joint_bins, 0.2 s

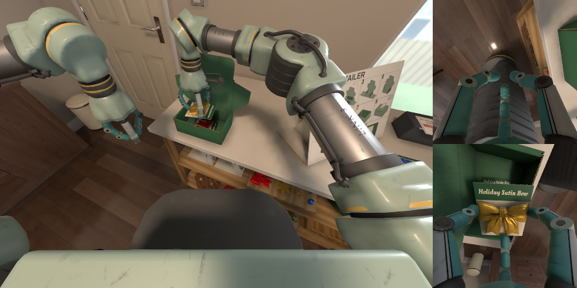R joints 102 -5 -96 56 -112 111 65, 561 77 134, 0 0 -100, -76 65 0, 79, tips 0 -56 147, 42 26 147, -31 18 146. L joints 110 55 -92 124 -112 118 10, 390 251 160, 0 0 -100, 94 -34 0, 21, tips 0 19 147, 16 -9 146, -16 -9 146. Torso joints 279. Base. Head 0 52. Camera 102 2 487, 62 0 -79, 0 -100 0

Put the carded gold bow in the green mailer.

120 126 124 113 127 122 117 114 128 128 128 128 128 128 128 128 128 128 128 128 128 128 128 128 38 128 128 128 128 128 128 128 128 128 128 128 128 128 128 128
